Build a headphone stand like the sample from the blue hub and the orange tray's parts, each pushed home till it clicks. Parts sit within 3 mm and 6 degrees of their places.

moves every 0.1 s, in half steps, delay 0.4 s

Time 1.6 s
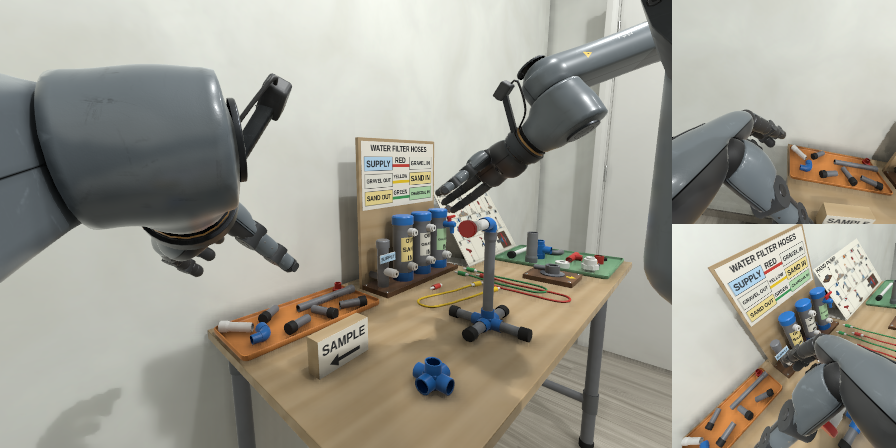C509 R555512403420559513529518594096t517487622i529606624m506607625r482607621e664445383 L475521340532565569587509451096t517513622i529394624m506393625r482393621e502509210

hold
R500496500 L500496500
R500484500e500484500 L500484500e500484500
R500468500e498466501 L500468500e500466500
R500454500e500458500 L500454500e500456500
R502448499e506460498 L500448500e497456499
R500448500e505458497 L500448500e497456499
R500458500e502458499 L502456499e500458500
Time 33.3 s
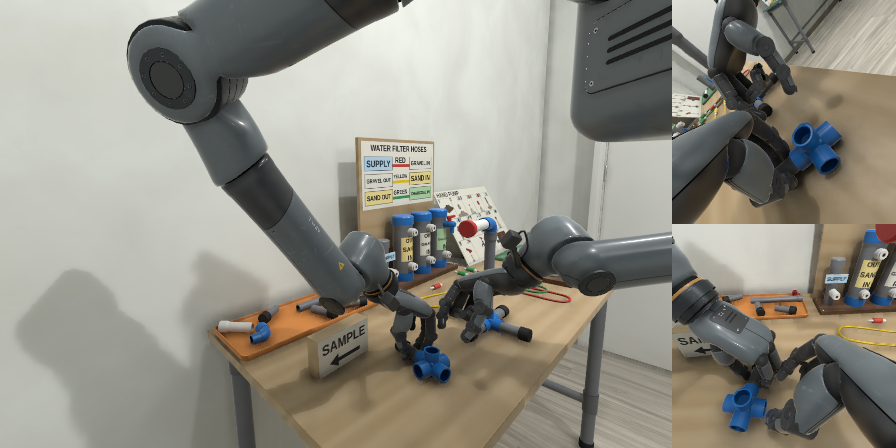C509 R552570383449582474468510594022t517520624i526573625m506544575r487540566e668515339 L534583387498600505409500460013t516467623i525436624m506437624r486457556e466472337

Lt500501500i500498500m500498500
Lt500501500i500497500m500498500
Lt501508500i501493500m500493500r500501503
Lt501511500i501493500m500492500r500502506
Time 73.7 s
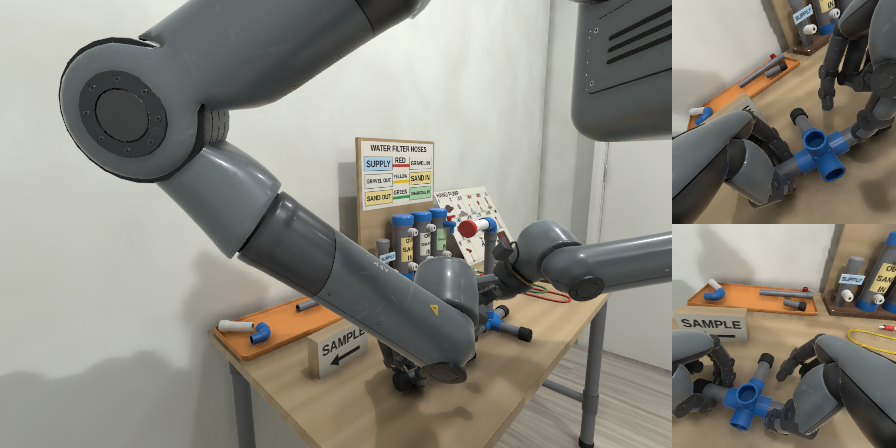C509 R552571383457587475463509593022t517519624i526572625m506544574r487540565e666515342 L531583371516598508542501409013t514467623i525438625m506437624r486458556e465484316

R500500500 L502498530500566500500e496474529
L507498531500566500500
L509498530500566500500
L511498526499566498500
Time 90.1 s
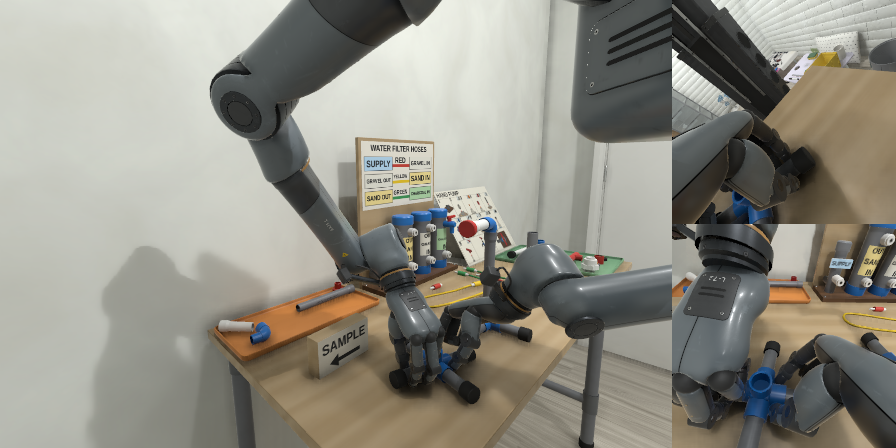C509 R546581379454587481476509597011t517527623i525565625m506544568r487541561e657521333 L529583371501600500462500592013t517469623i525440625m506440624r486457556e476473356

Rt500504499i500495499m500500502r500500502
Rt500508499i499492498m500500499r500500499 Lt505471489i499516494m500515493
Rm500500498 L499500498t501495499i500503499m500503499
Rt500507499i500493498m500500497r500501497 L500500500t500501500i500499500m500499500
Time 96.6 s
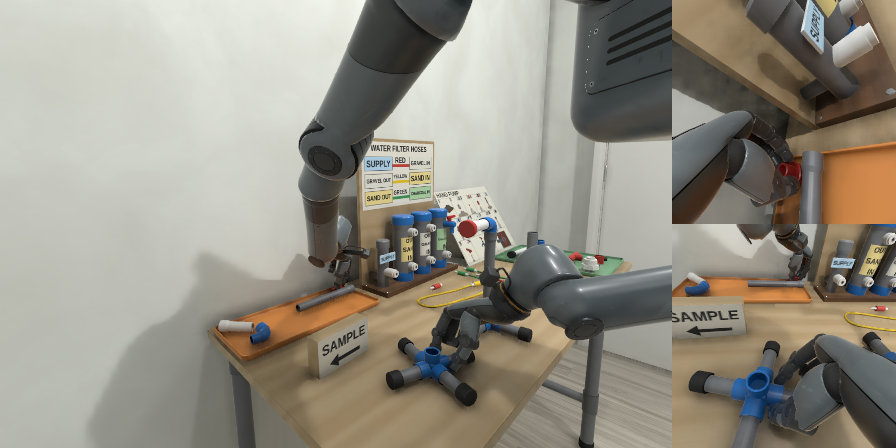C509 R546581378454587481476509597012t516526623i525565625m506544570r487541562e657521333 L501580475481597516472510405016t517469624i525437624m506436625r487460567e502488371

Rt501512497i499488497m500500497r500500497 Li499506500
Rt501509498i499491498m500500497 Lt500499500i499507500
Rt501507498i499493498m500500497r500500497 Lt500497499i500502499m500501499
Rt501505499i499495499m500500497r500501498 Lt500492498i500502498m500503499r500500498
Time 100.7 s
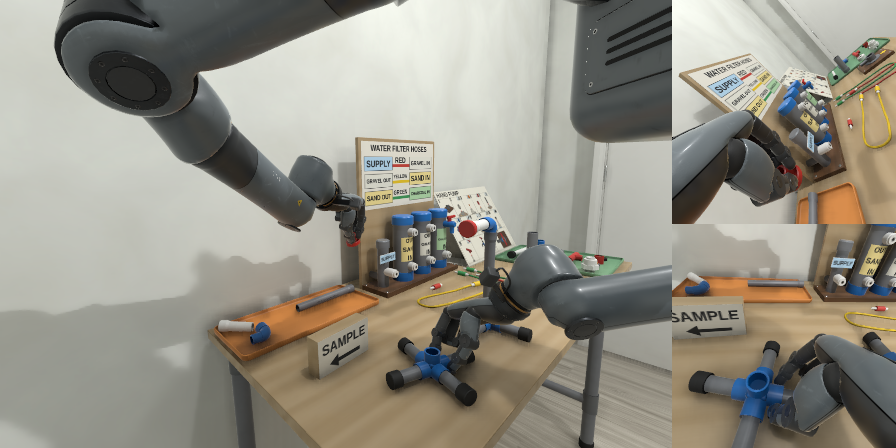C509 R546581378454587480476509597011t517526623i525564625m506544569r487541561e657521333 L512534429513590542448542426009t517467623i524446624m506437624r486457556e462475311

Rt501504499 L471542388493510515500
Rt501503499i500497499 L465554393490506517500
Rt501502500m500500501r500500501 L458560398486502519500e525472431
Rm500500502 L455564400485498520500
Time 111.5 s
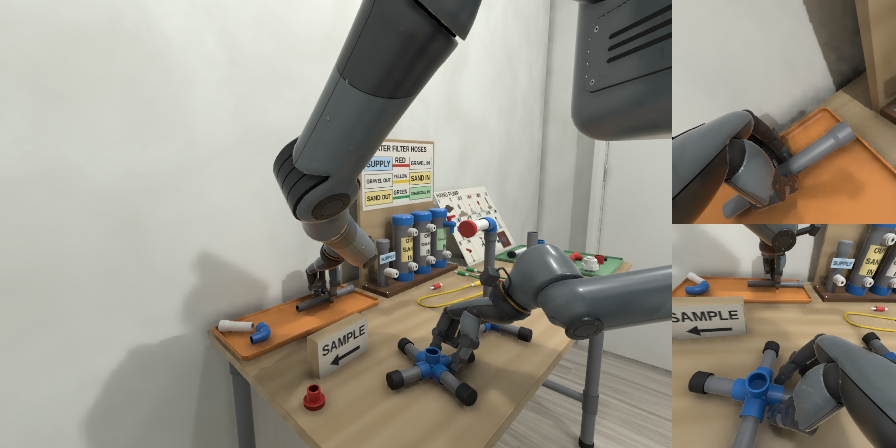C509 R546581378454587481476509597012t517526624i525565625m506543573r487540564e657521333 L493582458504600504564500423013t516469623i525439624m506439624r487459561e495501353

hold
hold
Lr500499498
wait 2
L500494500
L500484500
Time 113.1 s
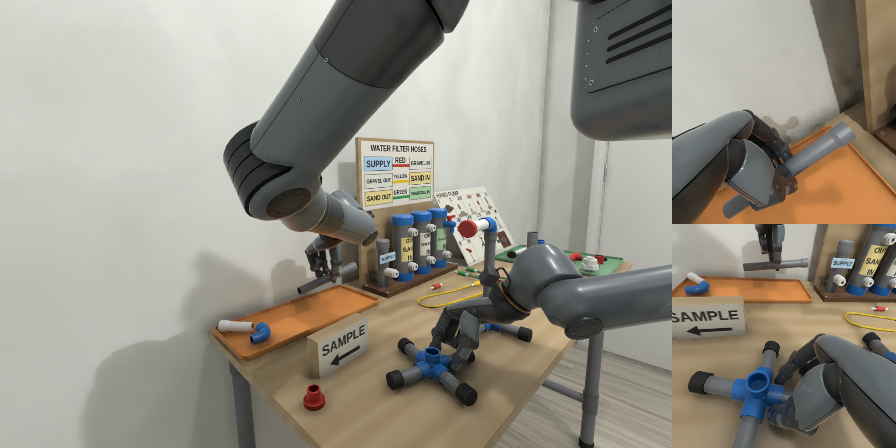C509 R546581379454587481476509597012t517525624i525565625m506543573r487540564e657521333 L497562449515598515565502424013t516468623i525439624m506438624r486458556e480497338

L546454402534498464500
L549462398535496463500
L549468395537496462500
L550474393537496462500
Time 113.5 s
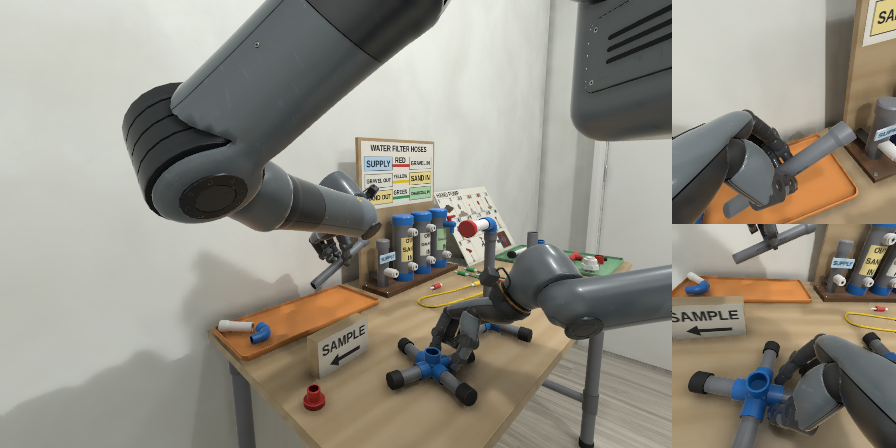C509 R546581378454587481476509597012t517525624i525565625m506543573r487540564e657521333 L506548430536586536567503426013t516468623i525439624m506438624r486458556e472495311

L548482391537498462500
L551492391537498459500
L552500393537496459500
L552514396537496462500
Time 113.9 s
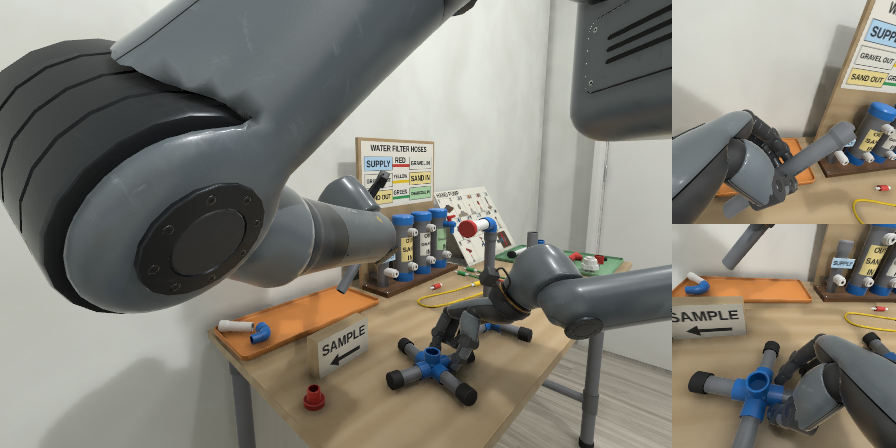C509 R546581378454587481476509597012t517525624i525565625m506543573r487540564e657521333 L517539408556561557570503428013t516468623i525439624m506438624r486458556e487501277

L552528403536498465500
L548540423532498468500
L543548446523498474500e540498501
L534548476515500483500e501512509
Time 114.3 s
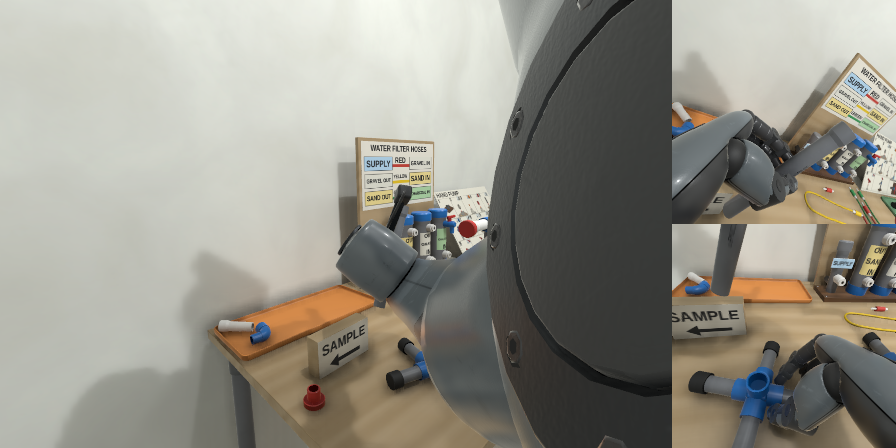C509 R546581378454587481476509597012t517525624i525565625m506543573r487540564e657521333 L528537386567525570572502431013t516468623i525439624m506438624r486458556e528500253

L528542498509500492500e489520515
L520530508e489518515
L511520509e490512510
L506508505
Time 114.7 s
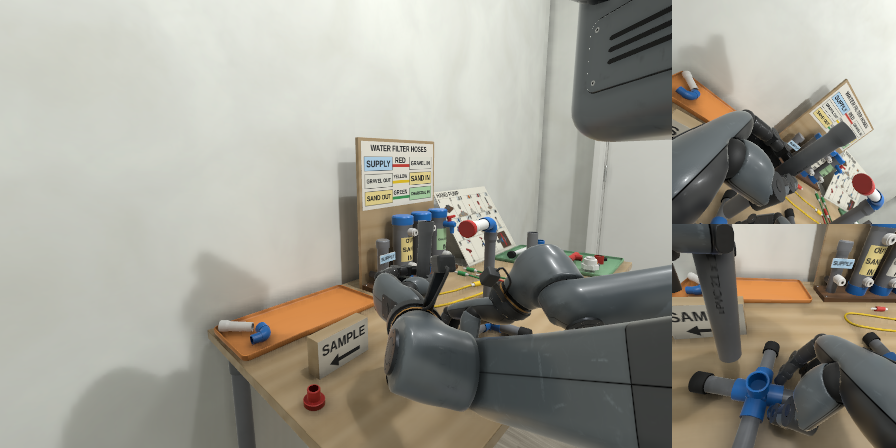C509 R546581378454587481476509597012t517525624i525565625m506543573r487540565e657521333 L537545374568500574574500432013t516468623i525439624m506438624r486458556e540499252

hold
hold
Lt509457476r500499500
hold
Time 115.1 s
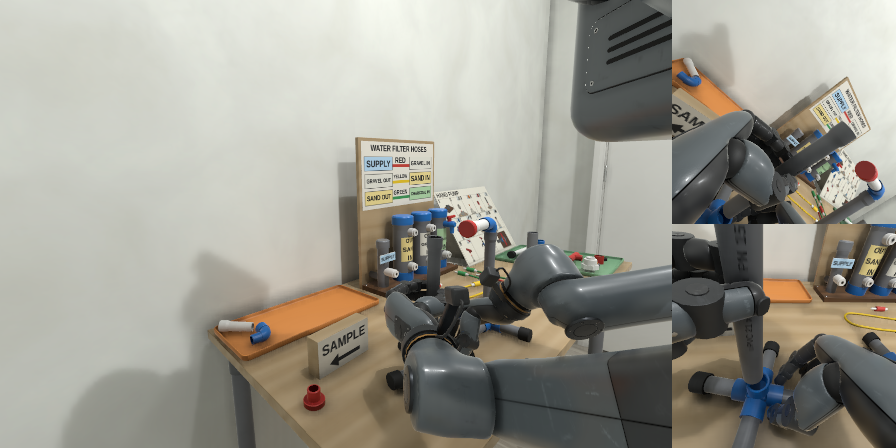C509 R546581378454587481476509597012t517525624i525565625m506543573r487540564e657521333 L540549375568498574574501432013t516468623i525439624m506438624r486458556e538501254

L501502502499500498500
L499504503e488502501
L499504503499500496500e484504501
L498506504e485504503
L499510503501500497500e486506505
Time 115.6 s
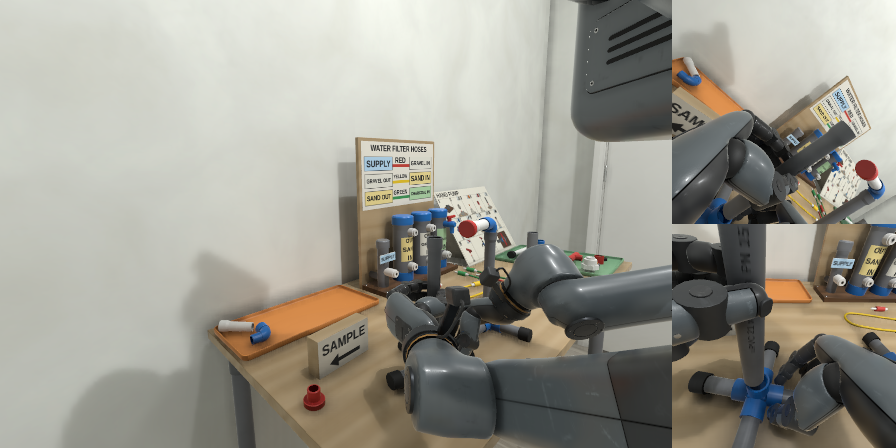C509 R546581378454587481476509597012t517525624i525565625m506543573r487540564e657521333 L540549375568498574574500432013t517469623i525439624m506439624r486457556e538501254

L501512502e486506505
L501514502e489506505
L500516500e489506505
L500516500e488504504
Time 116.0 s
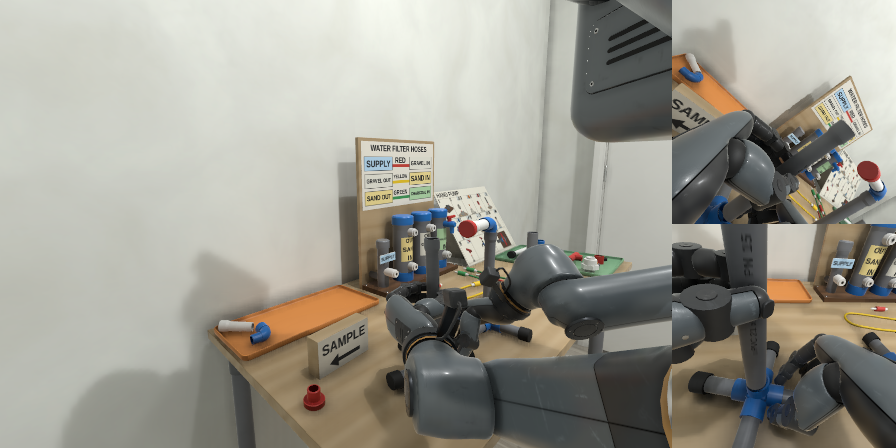C509 R546581378454587481476509597012t517525624i525565625m506543573r487540564e657521333 L539550376568497574574498432013t517469623i525439624m506439624r486457556e535502255

L501518497e490502502
Lt505458477i498526488
hold
hold
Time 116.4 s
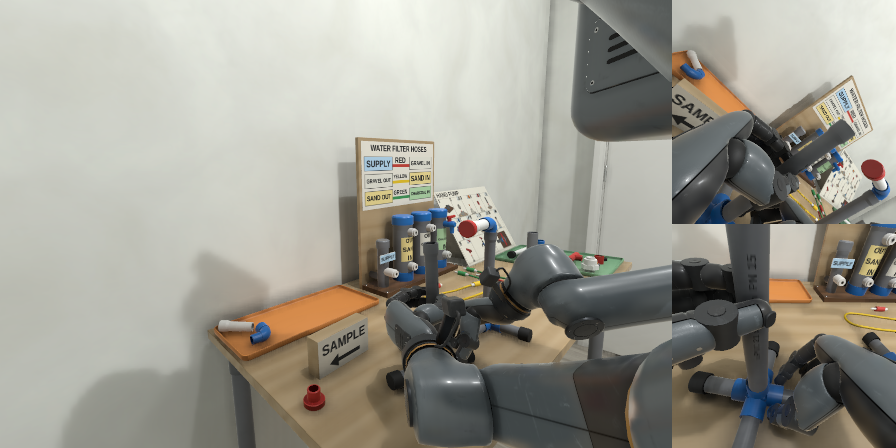C509 R546581378454587481476509597012t517525624i525565625m506543573r487540565e657521333 L540552376567495574574499432013t519468623i525438625m506439624r486457556e532504256

L502508499
L502502499t501458477e489496495
L501496497e484492491
L499488498e489490491
L500482500e490490490
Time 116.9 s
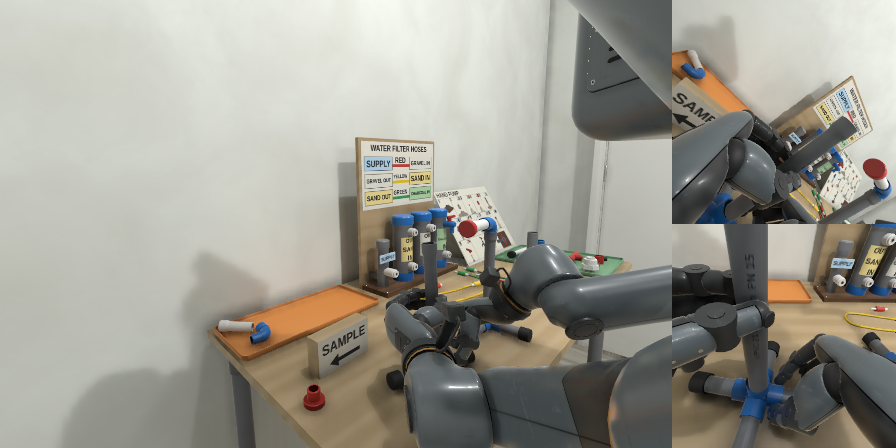C509 R546581378454587481476509597012t517525624i525565625m506543573r487540565e657521333 L540553376567495574574499432013t521468623i525438625m506439624r486457556e531504256

L500480500e489490491
L500484500e490492492
L500490500e491494497
L500494500
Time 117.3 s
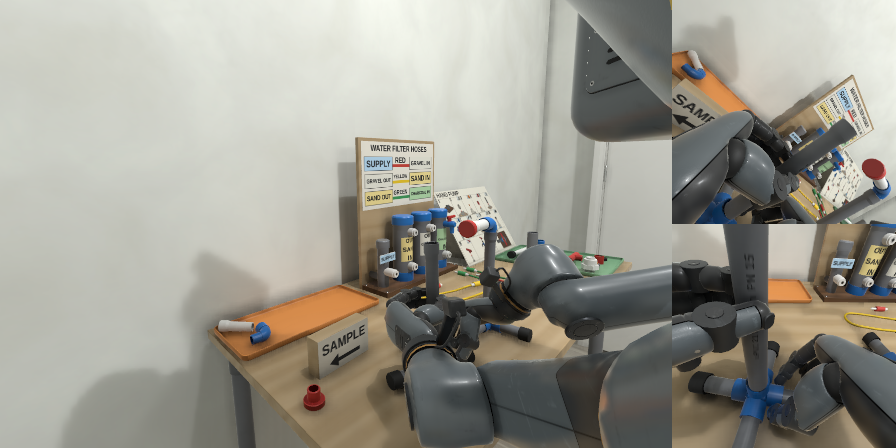C509 R546581378454587481476509597012t517525624i525565625m506543573r487540564e657521333 L540551376567496574574498432013t518468623i525438625m506438624r486457556e529502254

hold
hold
hold
L500504500
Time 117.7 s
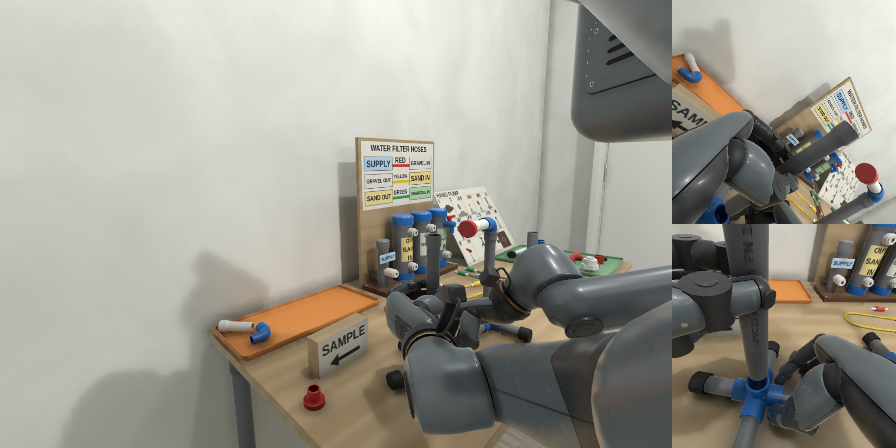C509 R546581378454587481476509597012t517525624i525565625m506543573r487540564e657521333 L540548376567496574574498432013t517468623i525439625m506438624r486457556e527500253

L500508500e490502502
L502510499499500498500e485502503
L501514497e486502505
L501516497
L502516499m500523487
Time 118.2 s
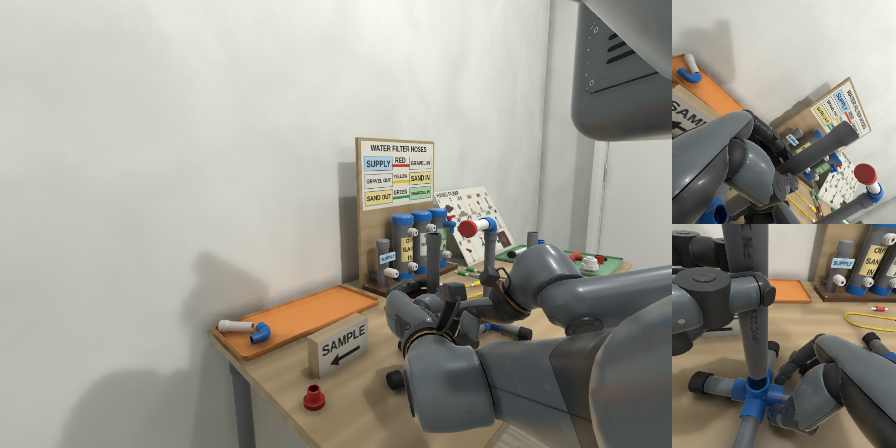C509 R546581378454587481476509597012t517525624i525565625m506543573r487540564e657521333 L540549376567496574574498432013t517468623i525439625m506438624r486457556e526501254

L500516500
L500516500
L500512500
L500510500
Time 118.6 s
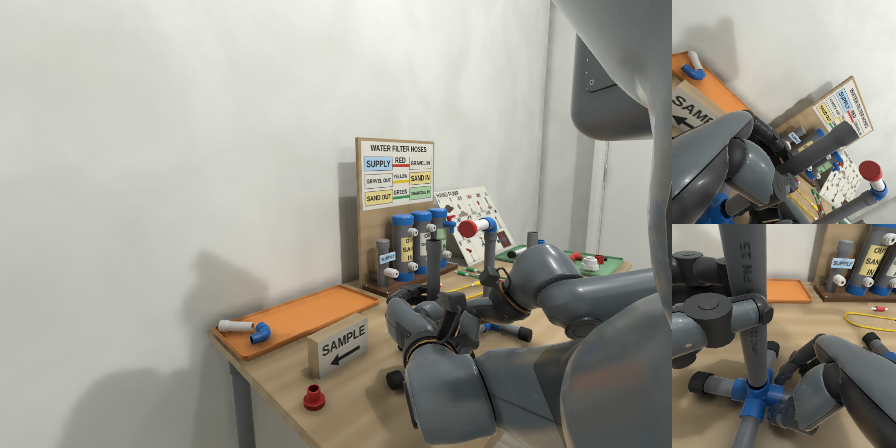C509 R546581378454587481476509597012t517525624i525565625m506543573r487540564e657521333 L540552375567496574574497432013t517468623i525439625m506438624r486457556e524502255

hold
hold
hold
L500506500
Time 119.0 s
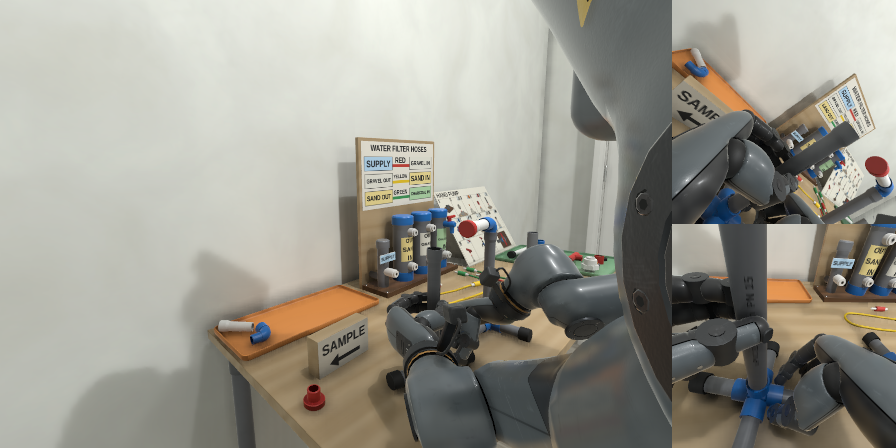C509 R546581378454587481476509597012t517525624i525565625m506543573r487540564e657521333 L540555375567496574574497432013t517468623i525439624m506438624r486457556e524503256

L500512500
L501516502
L502520499
L501520497
hold
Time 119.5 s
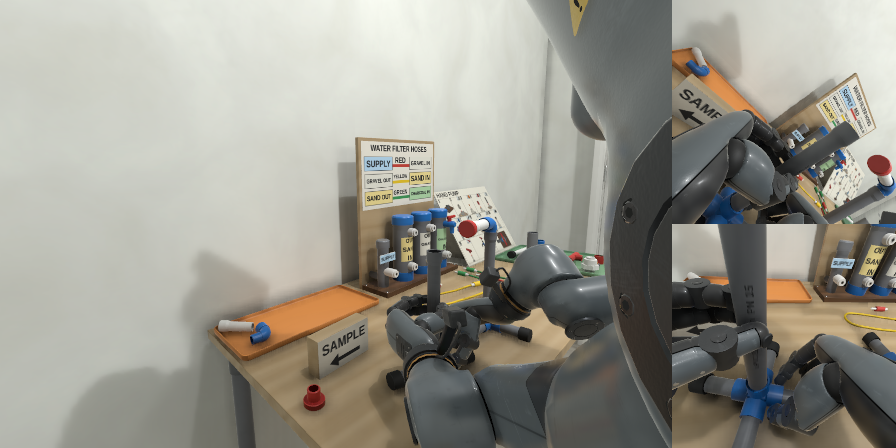C509 R546581378454587481476509597012t517525624i525565625m506543573r487540564e657521333 L540556375567496574574497432013t517468623i525439624m506438624r486457556e524504257

L501508497t505457476i498524489m500522489
L501498497
L501492497
L500488500
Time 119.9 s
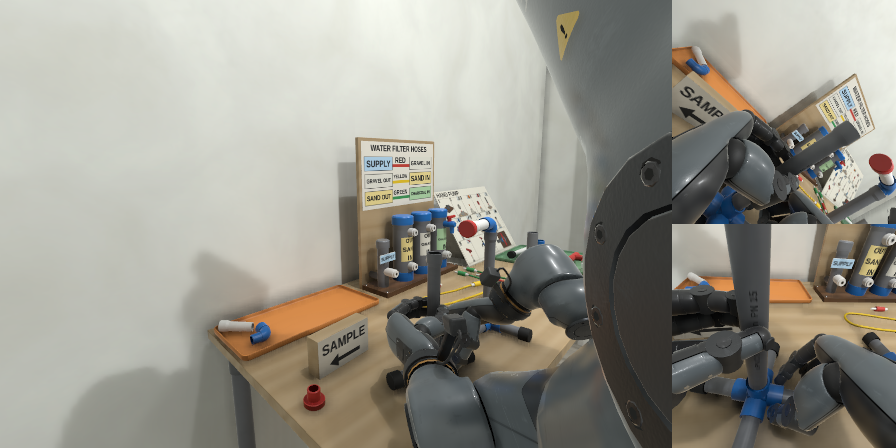C509 R546581378454587481476509597012t517525624i525565625m506543573r487540565e657521333 L540557376567495574574498433013t518468623i525439625m506438624r486457556e524504258

L500488500
hold
hold
hold
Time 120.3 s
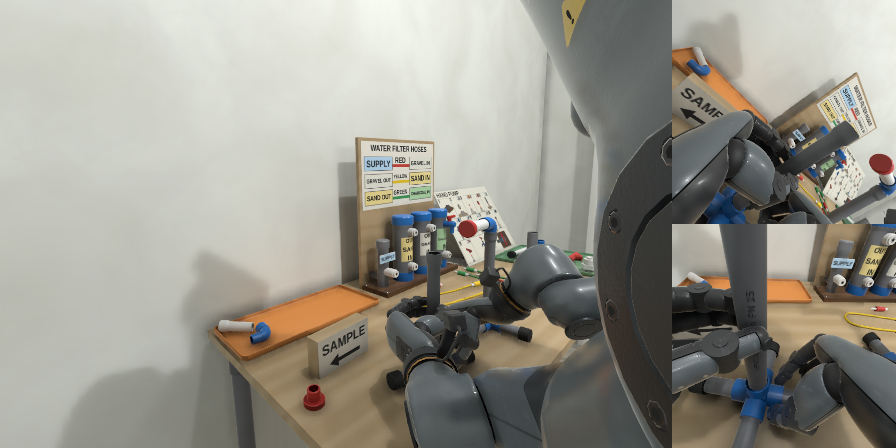C509 R546581378454587481476509597012t517525624i525564625m506543573r487540564e657521333 L540556375567497574574497432013t517468623i525439625m506438625r486457556e524503256

Ri500499500 L500498500500500500500
Rt500501500 Lt508457476m500523487
Rt500499500i500501500
Rt500498500
Rt500498500i500502500
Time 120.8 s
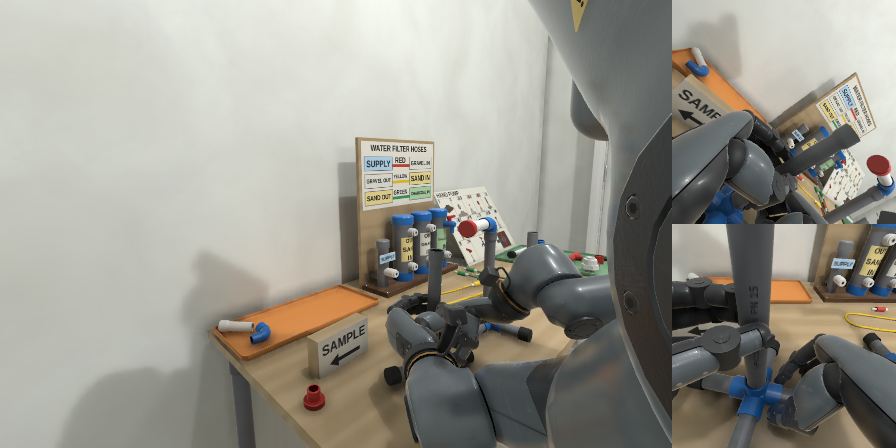C509 R546581378454587481476509597012t517525624i525565625m506543573r487540564e657521333 L540555375568497574574497432013t516468623i525439625m506438625r486457556e524503256

Rt500498500i500503500
Rt500497500i500504500
hold
hold
Rt500501500
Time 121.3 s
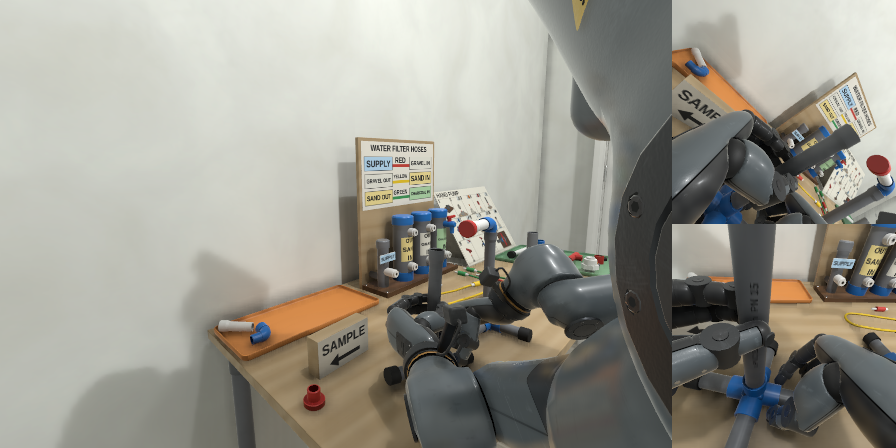C509 R546581378454587481476509597015t517523624i525566625m506543573r487540564e657521333 L540555375568497574574497432013t517468623i525439625m506438624r486457556e524503256

Rt500501500
hold
R499498498 Lt509457476
R496494498500502500500
R495490496
R495490496
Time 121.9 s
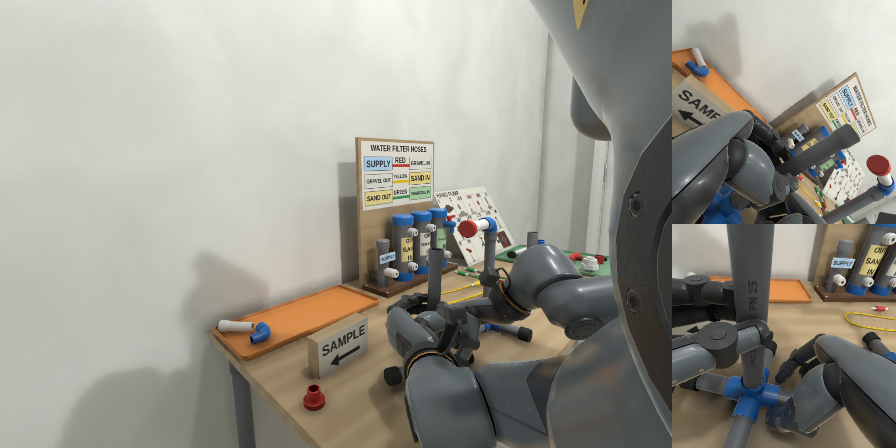C509 R546581378454587481476509597019t517521624i526569625m506543573r487540564e657521333 L540555375568497574574497432013t517468623i525439625m506438624r486457556e524503256

R495492496
hold
hold
Rt501500500
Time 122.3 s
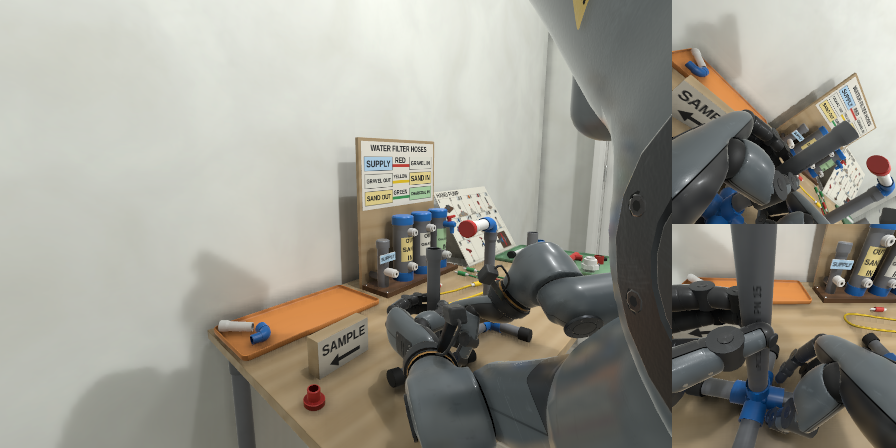C509 R545580378454587481477509597019t516521624i526569625m506543573r487540565e657521332 L540555375567497574574497432013t519468623i525439625m506438624r486457556e524503256

hold
Rt501503499i500497500m500500502r500500502
Rt501509499i499494499
Rt502523494i498480493m500500499r500500499
Rt504537486i497468484m500500497r500500497
Rt504528490i498477490
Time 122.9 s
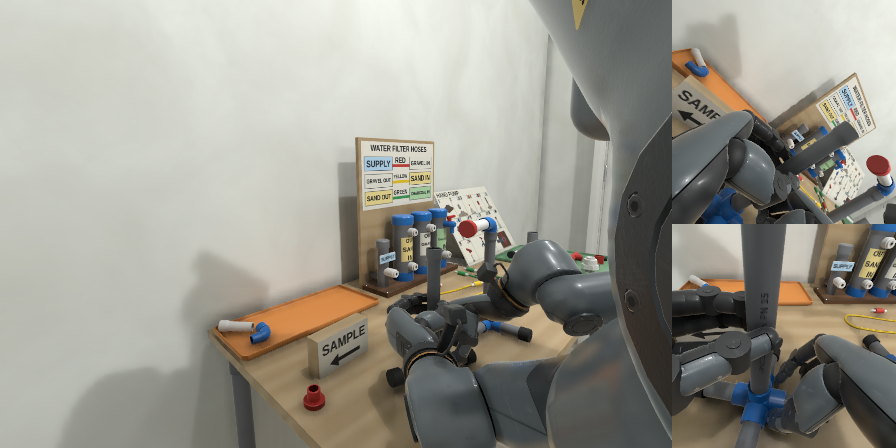C509 R545579378454587481477509597019t516521624i526569625m506543573r487540565e657521332 L540555375568497574574497432013t519468623i525439625m506438624r486457556e524503256

Rt503519494i499486495m500500497r500500497
Rt504516495i499487495m500500497r500500497
R502506499t503515496m500500497
R502508499t503512497i499490497m500500497r500500497
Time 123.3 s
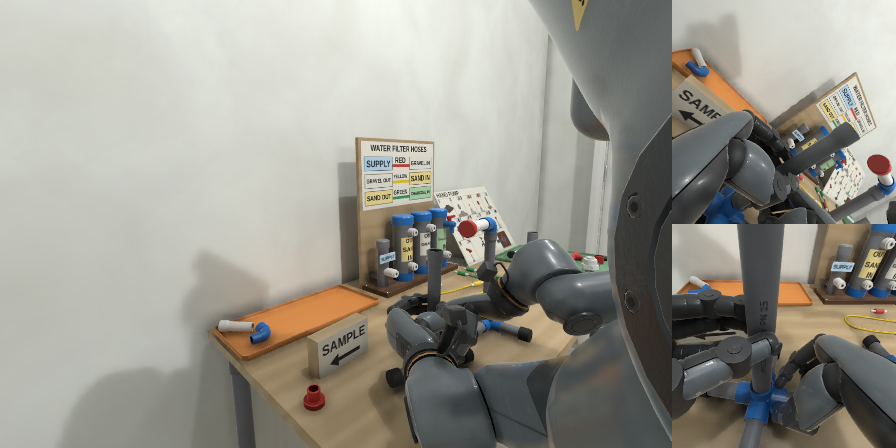C509 R545579378454587481477509597004t515531622i525559622m506543572r487540564e657521332 L540555375567497574574497432014t518468623i525439624m506438624r486457556e524503256

Rt502509498i499493498m500500497
Rt502506498i500497499m500500497r500501497 L500496500
Rt501504499i500499500m500500497
Rt501502500i500501500m500501498
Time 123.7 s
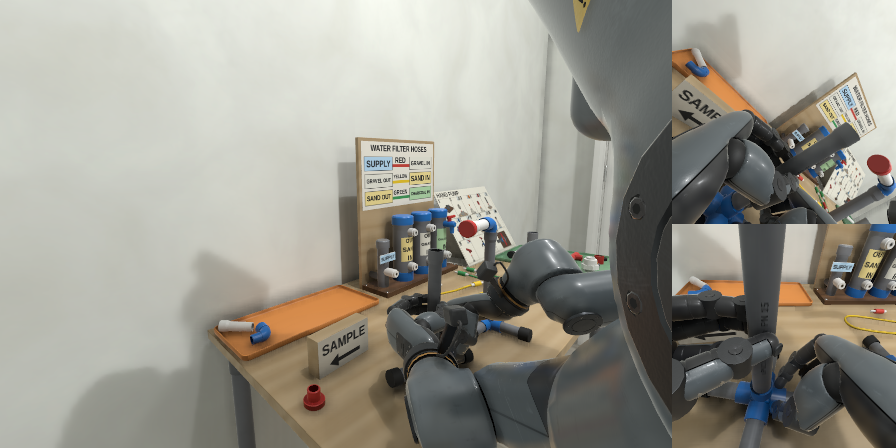C509 R545579378454587481477509597004t516530622i525560623m506543568r487540560e657521332 L540555375567497574574497433013t518468623i525439624m506438624r486457556e524503256

Rr500501500
Ri500499500m500501500
Rt500505499i500496499r500501500
Rr500501499 L500504500
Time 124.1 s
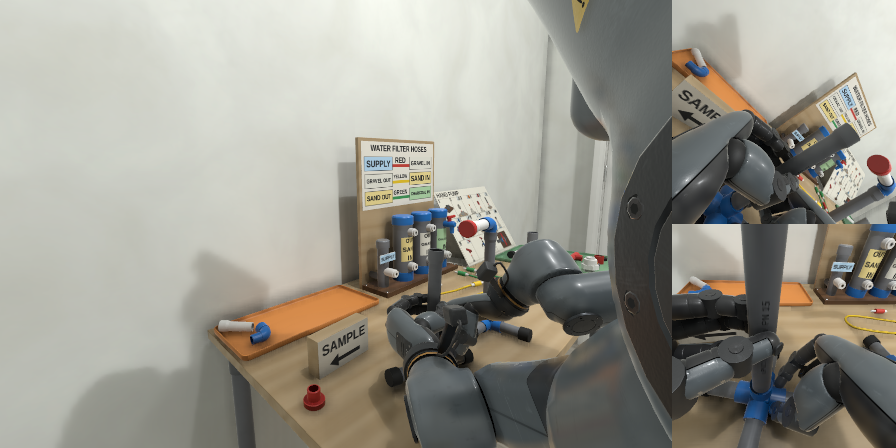C509 R545579377454586481477509597007t517529623i525561623m506544565r487541558e657521332 L540555375567497574574497432013t518468623i525439625m506438624r486457556e524503256

Rt500506499i500495499m500500499 L500510500
Ri500496499 L500514500
Rt500505499 L502516499
Rt501503500i500499500m500500501r500500501 L502512499
Rt501501500i500500501m500500502r500499502 L503508501
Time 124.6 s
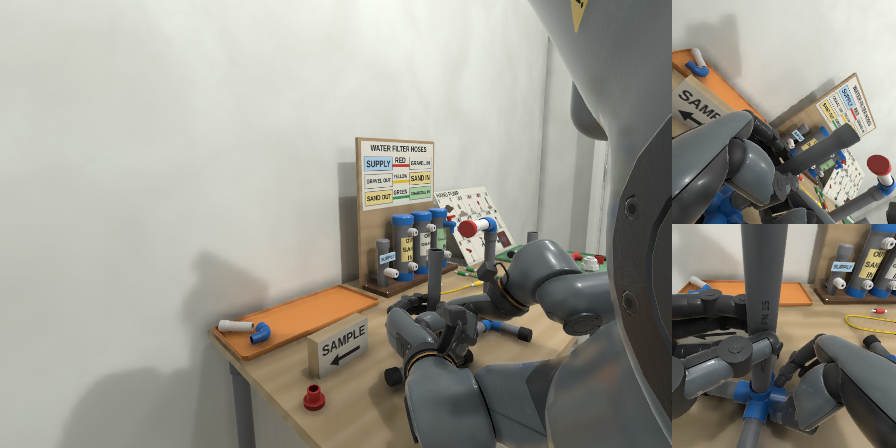C509 R545579377454587481477509597007t517529623i525561623m506545564r486543557e657521332 L540556375567497574574498432013t518468623i525439625m506438624r486457556e524503257

Rt501500500i500501500m500500503r500499503 L503500501
R498502501t501499500i500501500m500499504r500499503 L503490501
Rm500499504r500499503 L503482501
Ri500501501m500500504r500499503 L503480501
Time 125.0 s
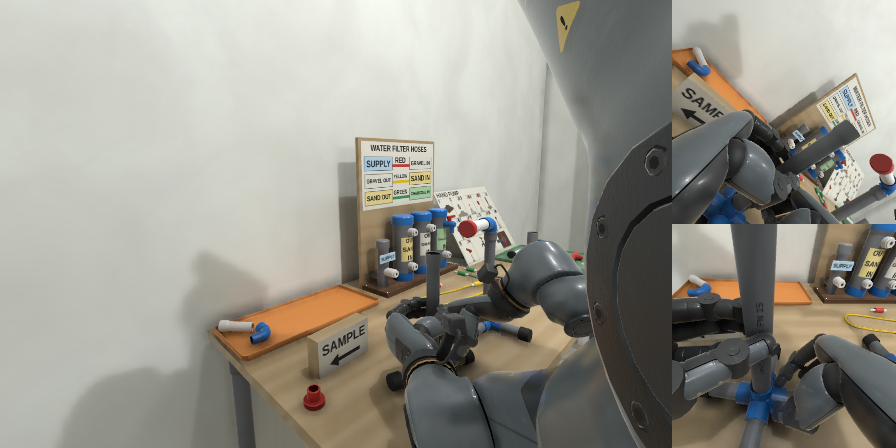C509 R545580377454587481477509597007t516530623i525562624m506545565r486543558e657521332 L539557375567496574574498433013t519468623i525439625m506438624r486457556e523504257

Rt499501500m500500503
Rt499504499i500497499 L500494500
Ri500497499
Rt500504499i500498499
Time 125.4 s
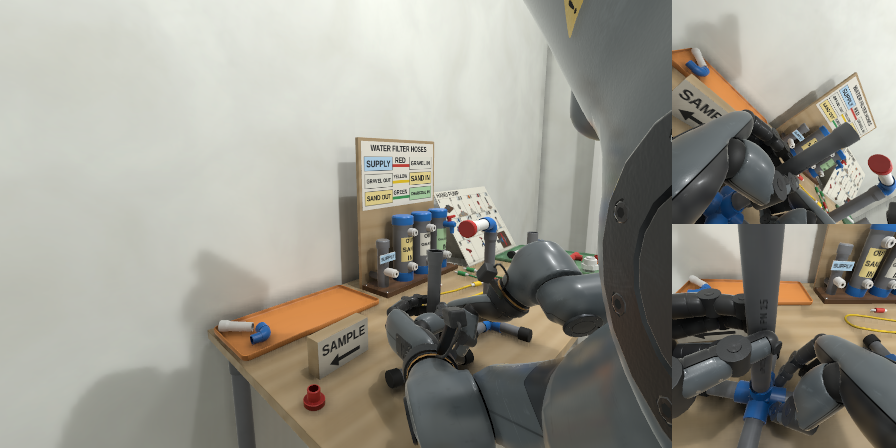C509 R545579378454586481477509597010t517527624i525563624m506544569r487541561e657521332 L540555375567497574574497432014t518468623i525439624m506438624r486457556e524502256

Rt500502500i500499500
Rt500501500
Rt500499500i500501500
Rt500499500
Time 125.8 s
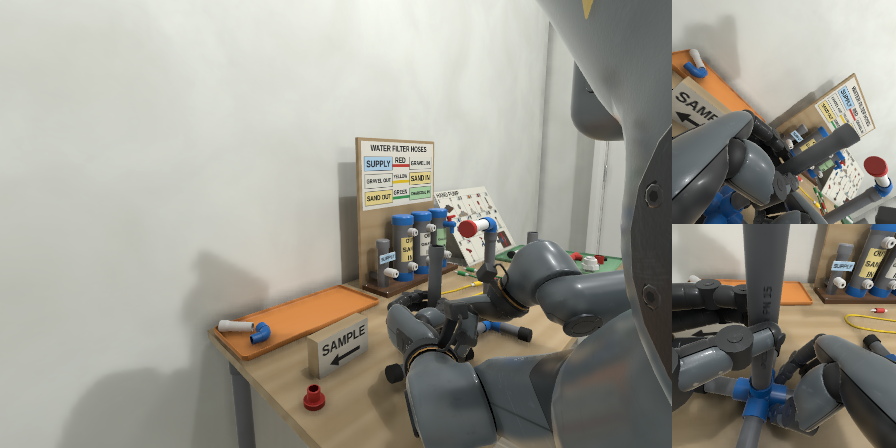C509 R545579377454587481477509597011t516526624i525564625m506544571r487541562e656521332 L540554375567497574574497432013t518468623i525439625m506438624r486457556e524502255

Rt500498500i500502500
Rt500498500i500503500
Rt500498500i500503500
Rt500498500
hold
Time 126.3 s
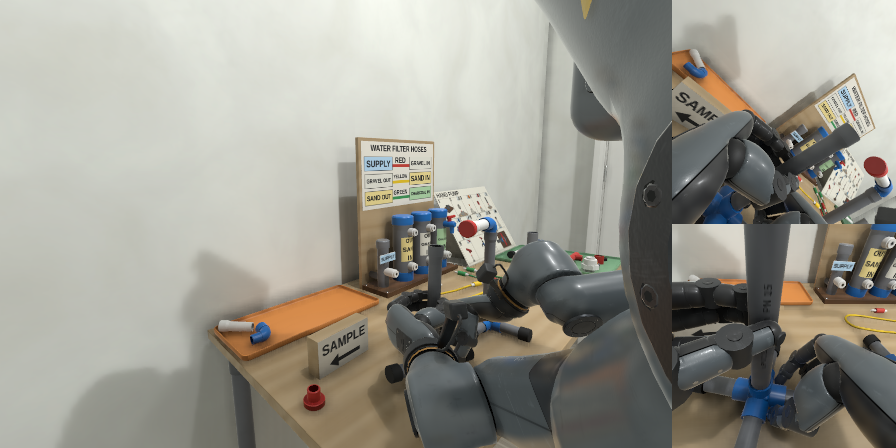C509 R545580377454587481477509597014t516524624i525565625m506544571r487541562e656521332 L540553375567497574574497432013t518468623i525439625m506438624r486457556e524502255

hold
R500500500
R500494500500498500500
R500490500500496500500t501501499
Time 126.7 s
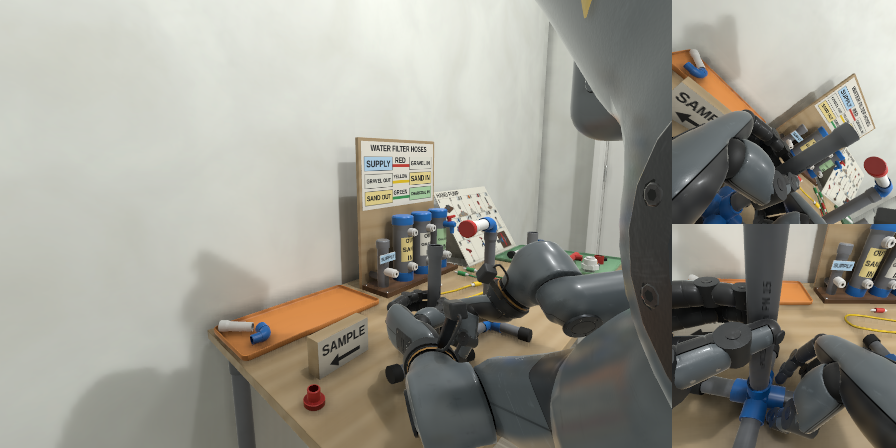C509 R545580378454587481477509597018t516521624i525568625m506544571r487541562e656521332 L540553375567497574574497432013t519468623i525439625m506438624r486457556e524502255

R499490498
R499490498499496503500
hold
Rt500501500
hold
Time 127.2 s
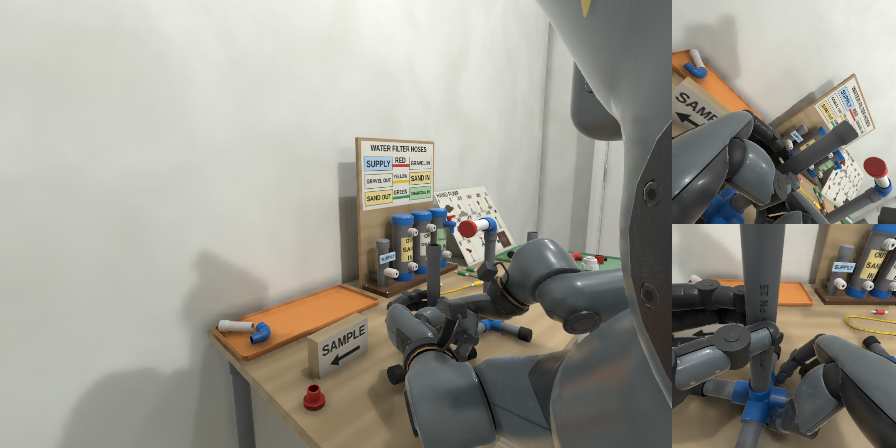C509 R545579378455587480475509596019t516521623i525568625m506544571r487541563e657521333 L540553375567497574574497432013t519468623i525439625m506439624r486457556e524502255

hold
Rt501504500i500497500m500500504r500499504
Lt506457475m500521489
Rt501506499i500494498
Rm500500499r500501500
Rt500506499i499495499m500500497r500501498
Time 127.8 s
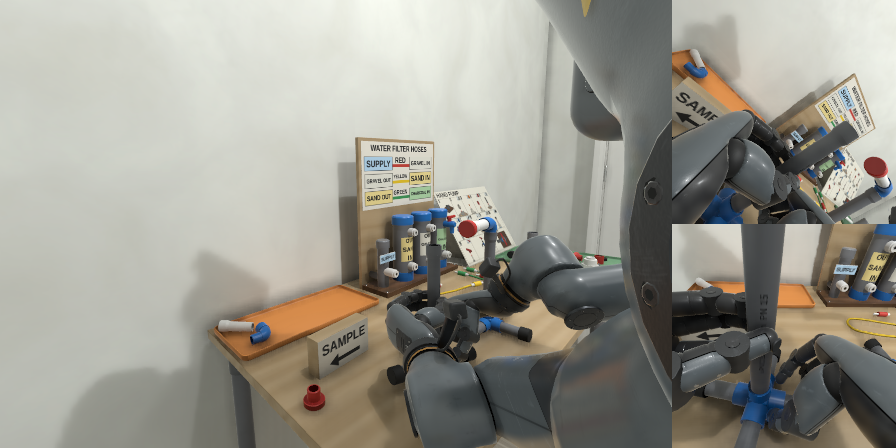C509 R545578377454586480474509596018t516521623i525568625m506544571r487541563e658521334 L540553375567497574574497432013t519468623i525439625m506439624r486457556e524502255

hold
R500502500m500500498r500500498
R500504500t500504500i500498500r500500498
Ri500497500m500500499
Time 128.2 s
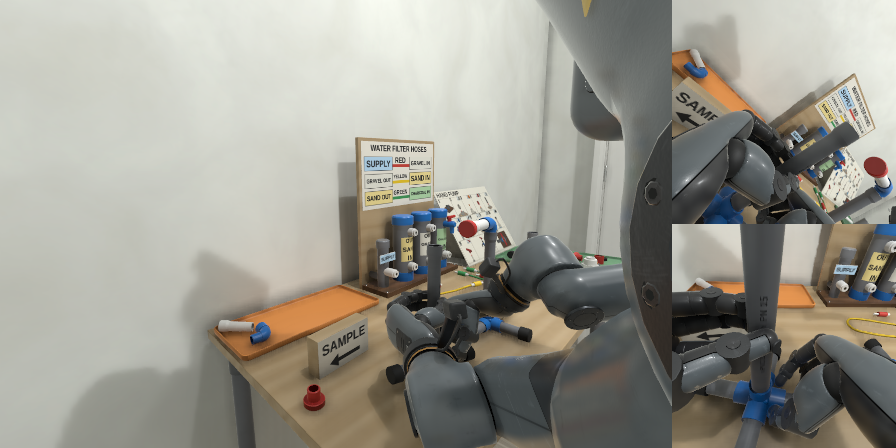C509 R545578377454586480474509596011t517526623i525563623m506544574r487540566e658521334 L540553375567497574574497432013t518468623i525439625m506438624r486457556e524502255

Rm500500499
Rt500505499i499496499
Rt500506499m500500499r500500499
R502504499i499495499m500500499
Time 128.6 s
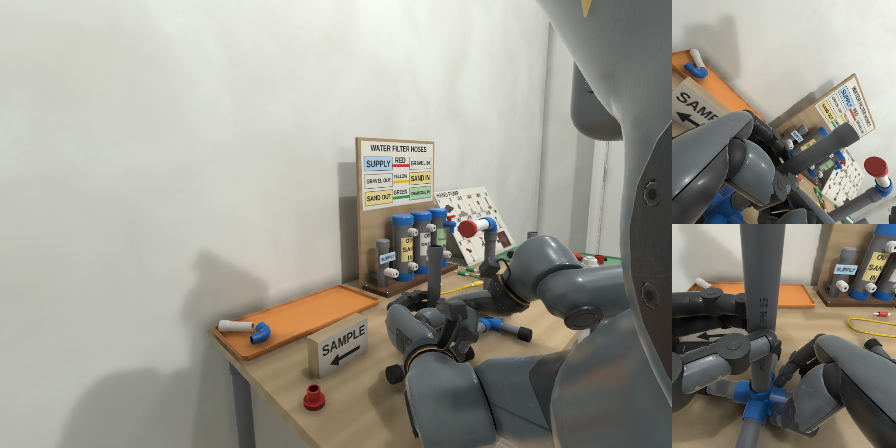C509 R545578377454586480474509596009t517527623i525561624m506544571r487541563e658521333 L540554375567497574574497432013t518468623i525439625m506438624r486457556e524502255

Rm500500498r500500499
Rr500500499
Rt500505499i500496499m500500498r500501498 L500500500
Rt500504499i500498499 L500504500
Rt500503500i500499500 L500510500
Rt500502500m500500501r500500501 L500516500
Rt500501500i500499500m500500502r500499502 L500518500
